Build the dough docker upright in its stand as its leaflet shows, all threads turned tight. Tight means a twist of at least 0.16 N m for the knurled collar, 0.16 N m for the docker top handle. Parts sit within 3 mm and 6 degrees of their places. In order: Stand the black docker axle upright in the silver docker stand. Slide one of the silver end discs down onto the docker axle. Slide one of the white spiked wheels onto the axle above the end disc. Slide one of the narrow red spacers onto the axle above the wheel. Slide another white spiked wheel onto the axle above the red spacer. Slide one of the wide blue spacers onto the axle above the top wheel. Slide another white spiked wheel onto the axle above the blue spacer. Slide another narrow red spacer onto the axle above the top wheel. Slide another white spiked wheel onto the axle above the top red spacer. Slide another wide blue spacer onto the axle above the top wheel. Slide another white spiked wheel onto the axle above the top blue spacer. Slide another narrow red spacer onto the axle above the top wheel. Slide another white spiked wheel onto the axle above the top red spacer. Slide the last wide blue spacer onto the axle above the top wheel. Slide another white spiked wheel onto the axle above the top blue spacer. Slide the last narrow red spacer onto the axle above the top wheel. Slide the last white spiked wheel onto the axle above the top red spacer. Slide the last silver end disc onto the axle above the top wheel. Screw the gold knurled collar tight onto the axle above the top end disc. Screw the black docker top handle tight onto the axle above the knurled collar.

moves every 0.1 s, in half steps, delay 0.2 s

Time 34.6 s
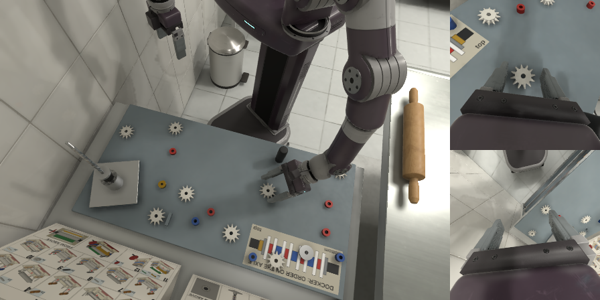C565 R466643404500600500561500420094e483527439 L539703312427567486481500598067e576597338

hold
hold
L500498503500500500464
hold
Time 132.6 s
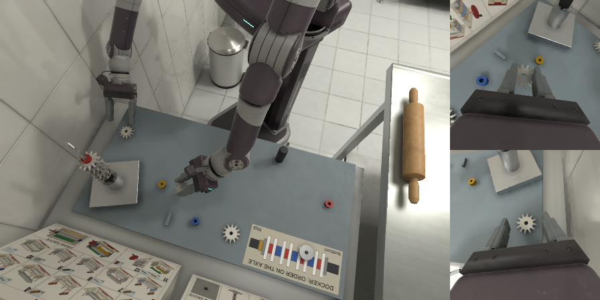C565 R417693368492567426401500511067e455601440 L469687310428567483477500597033e529588349

L449410514500506500500
L449410514502506501500
L450410515502506501500
L450408515500506500500
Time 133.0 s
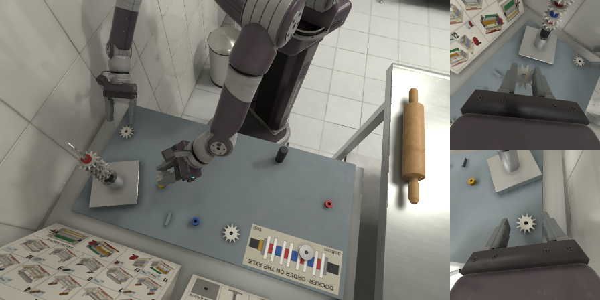C565 R416693368492567426401500511067e455601439 L458668313427567486481500598033e525573354

L449410514500506500500
L449410514502506501500
L450410515502506501500
L451410514500506500500
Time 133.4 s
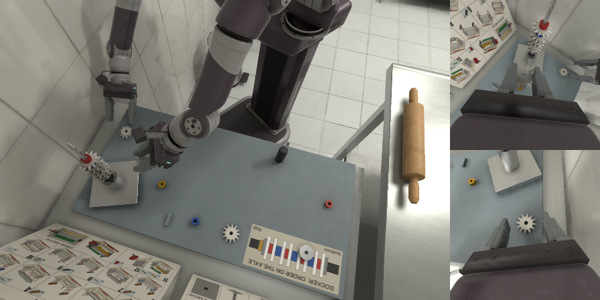C565 R416693368492567426401500511067e455601439 L447648315427567489484500599033e521559358

L451410514500506500500
L451418514500506500500
L450430510499506502500
L452450507
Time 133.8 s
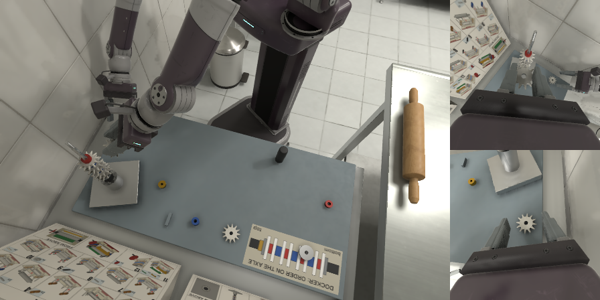C565 R416693368492567426401500511067e455601439 L436629318427567491488500599033e518547361

L459476502
L472490499
L489496501
hold
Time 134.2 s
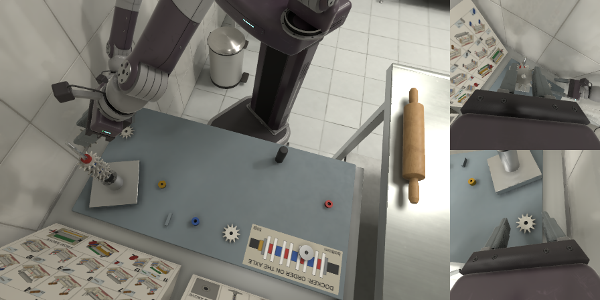C565 R416693368492567426401500511067e456601440 L427623318426567492490500600033e514546361

hold
hold
L480498499
L459500496
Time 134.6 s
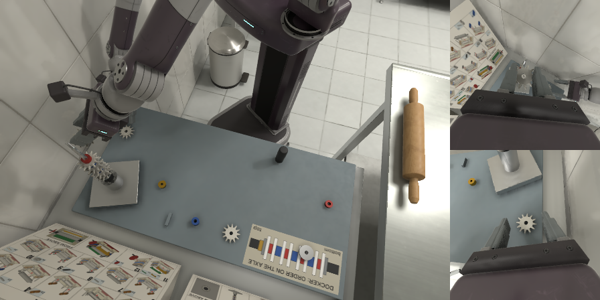C565 R416693368492567426401500511067e456601440 L427623318426567492490500599033e514546361

L451502495
L457504498500500500500
L470504498
L483506499
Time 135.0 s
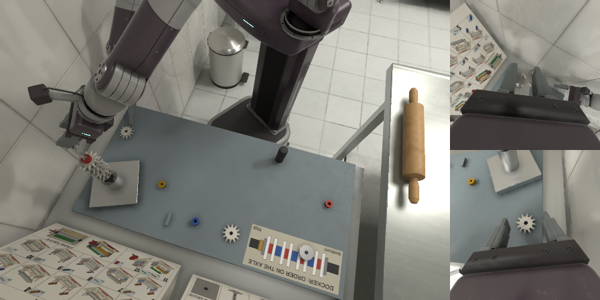C565 R416693368492567426401500511067e456601440 L416624317426567493490500600033e507551360

L492512501
L499518502
L502524501
L502524501
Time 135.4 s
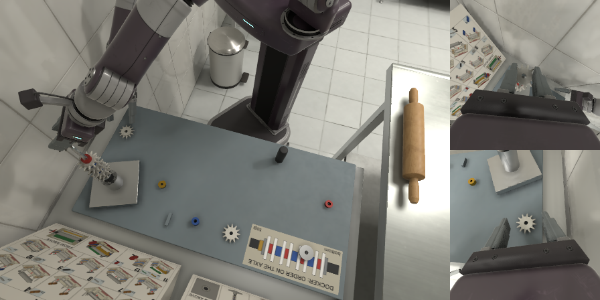C565 R416693368492567426401500511067e456601440 L414627317426567493490500600033e505555359

L502522501
L503520503
L503518503
L503514503
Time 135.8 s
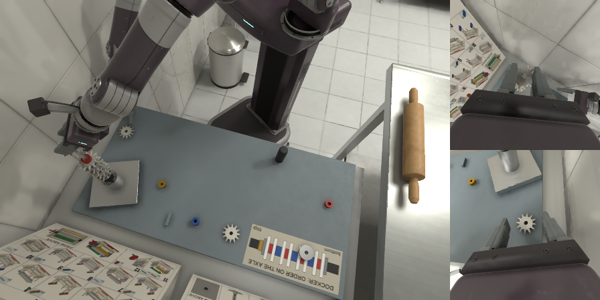C565 R416693368492567426401500511067e456601440 L414633317426567493490500600033e504558358

hold
hold
L502498501
hold
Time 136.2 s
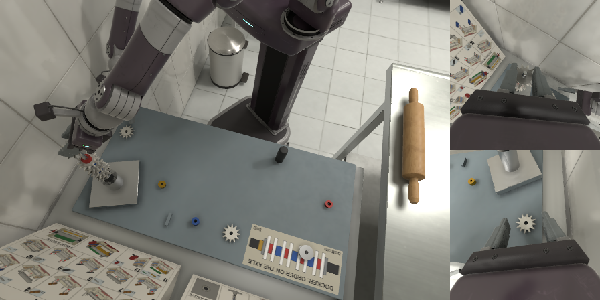C565 R416693368492567426401500511067e456601440 L414635317426567493490500600033e504560358

L502504501
L503530503
L503556503
L502560501
L502548501500500500534
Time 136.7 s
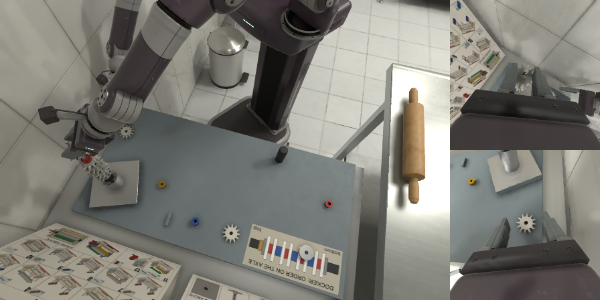C565 R416693368492567426401500511067e456601440 L414642317426567493490500600033e503564357

L503526503
hold
hold
L507496501
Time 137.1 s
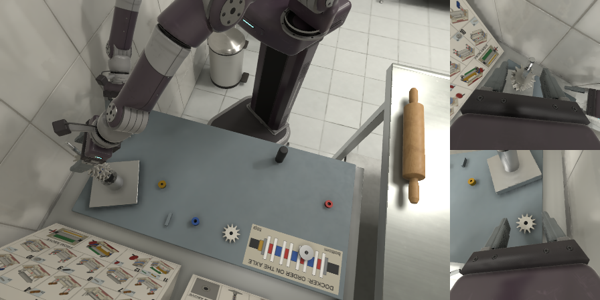C565 R416693368492567426401500511067e456601440 L414648317426567493490500600067e502570356

L531490503
L563484506
L588484504
L601494499500500500472
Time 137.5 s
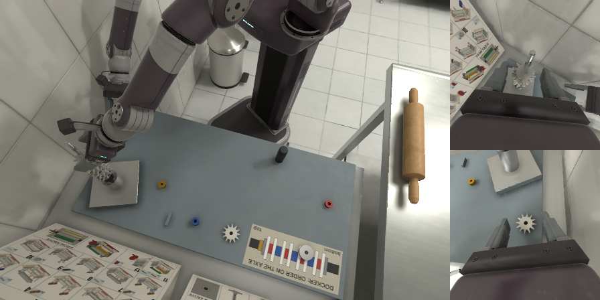C565 R416693368492567426401500511067e455601440 L421647317426567492490500600067e506565357

L596522482500498500500
L585550465
L579562457501496498500
L579564454
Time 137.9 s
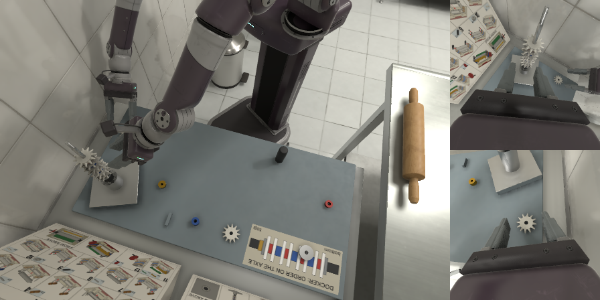C565 R417693368492567426401500511067e455601440 L441651313426567492489500599039e518564355

L577562455500496500500
L580562458500496500500
L579560457500496500500
L577562455498496499500
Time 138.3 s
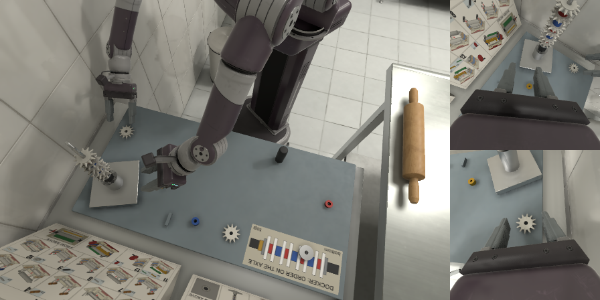C565 R416693368492567426401500511067e455601440 L458665303426567490486500599039e525574347

L577562455498494499500
L576560457
L569560462498496499500
L560558467
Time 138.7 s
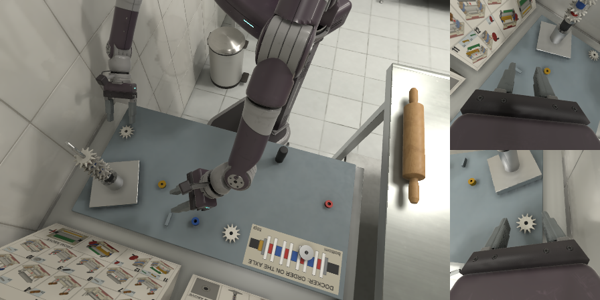C565 R416693368492567426401500511067e455601440 L475680293427567488484500599039e534586339

L537550481500496500500
L515542495
L503524500
L500508500
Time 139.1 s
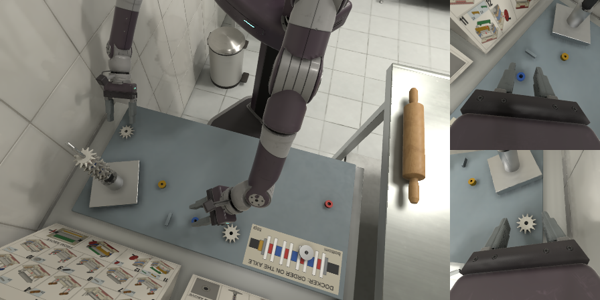C565 R417693368492567426401500511067e455601440 L484692288427567487482499598039e539598335

Le501510508
hold
hold
hold
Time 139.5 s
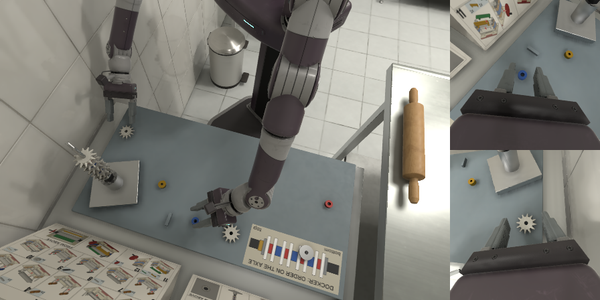C565 R417693368492567426401500511067e456601440 L484693287427567487481499598039e539600336

L500498503
hold
L496506502
L484518500
L483526499
L490526499
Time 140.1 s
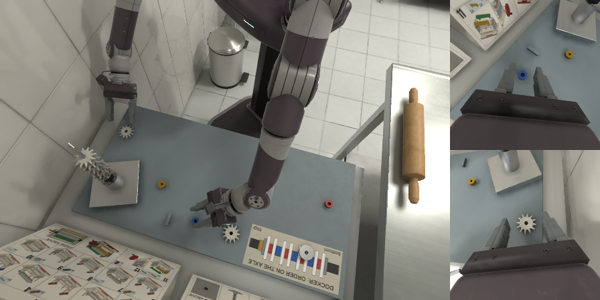C565 R417693368492567426401500511067e455601440 L483695287427567487482499598039e538602336

L494522500
L497516503
L500514503
L502512501
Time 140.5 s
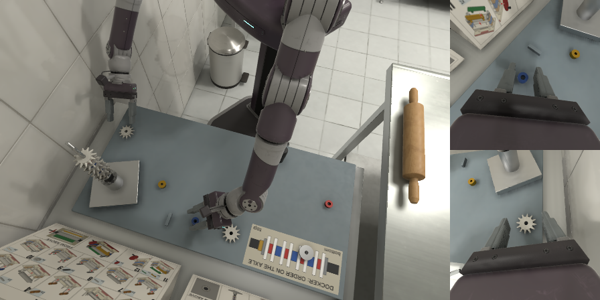C565 R417693368492567426401500511067e456601440 L480701287427567487482499598039e537608336

L500510503
L500508503
hold
hold
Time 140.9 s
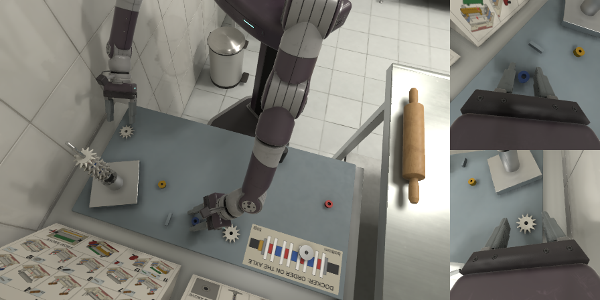C565 R417693368492567426401500511067e456601440 L480704287427567487482499598039e537611336

L500498503497500500480
hold
L502498504500500500500
hold
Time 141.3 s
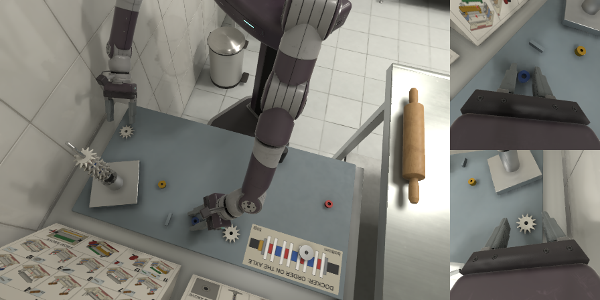C565 R417693368492567426401500511067e456601440 L480704287427567486482501598022e537612336

L502494501
L500472503
L496448505
L485428511
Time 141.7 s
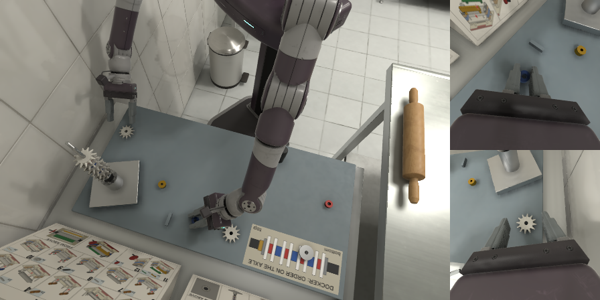C565 R417693368492567426401500511067e455601440 L480703287427567486482500598022e537609336

L472416521500502500500
L457414529500504500500
L445416534
L441420536503504500500
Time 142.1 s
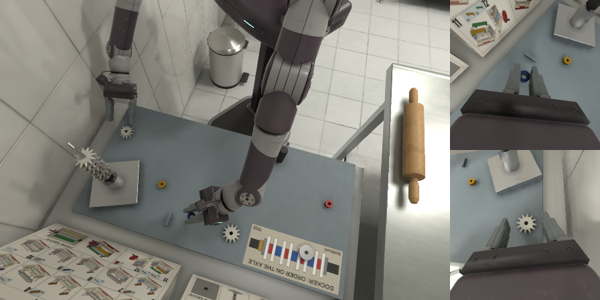C565 R417693368492567426401500511067e455601440 L476688289427567486481501598022e534592339

L439420538502506501500
L441420539
L442422540502504501500
L441420539
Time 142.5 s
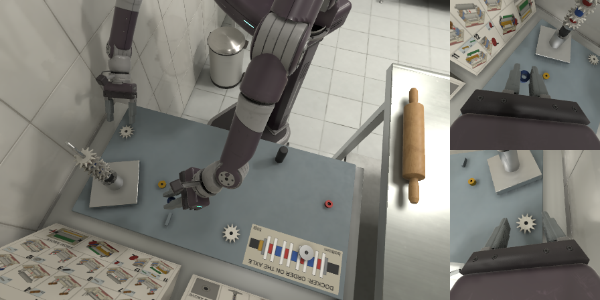C565 R416693368492567426401500511067e455601439 L463670297427567488484501599022e527578345

L441420536500504500500
L442420537500504500500
L442420537500504500500
L442420537500504500500
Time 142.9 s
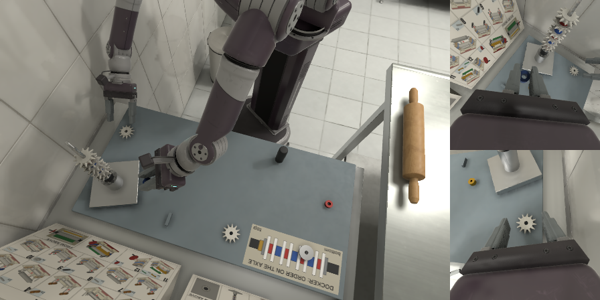C565 R416693368492567426401500511067e456601440 L450654305427567489486501599022e522565352

L442420537502504501500
L444422539502504501500
L443424536500504500500
L444432531500504500500
